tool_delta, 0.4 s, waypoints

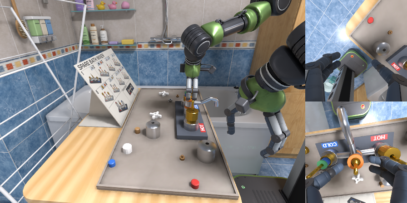R 147 286 643, 0 100 -1, -15 -1 -99, 54, tips 0 -36 134, 12 35 135, -12 35 135. L 223 263 333, 0 100 0, -52 0 85, 74, tips 0 46 145, 12 -45 146, -12 -45 147. Base. Camera 406, -1 43 90, 100 3 0

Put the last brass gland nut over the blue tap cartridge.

R500500441499498500501t500500500i500500500m500500500 L500500500500500500501t500500500i500500500m500499500
